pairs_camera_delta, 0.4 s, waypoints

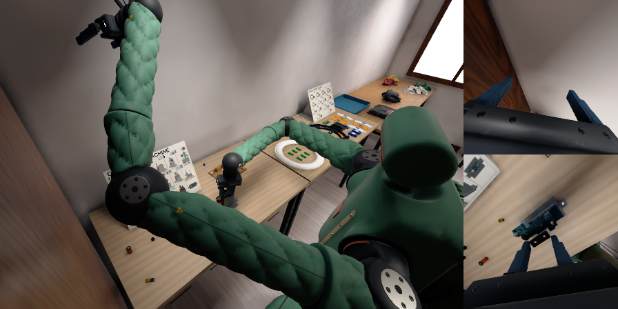R -25 191 1083, -13 76 64, 94 -11 32, 42. L -417 -352 692, -88 18 44, 36 -33 87, 110. Base. Camera 950, 6 -80 -60

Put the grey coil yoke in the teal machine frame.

R: position x=-4 y=+2 z=+13 rotation rx=+0.0 ry=-0.2 rz=+0.1 grip=-3 | L: position x=+1 y=-1 z=-1 rotation rx=+0.1 ry=+0.0 rz=+0.0 | base forward=+0 left=+0 turn_left=+0.0
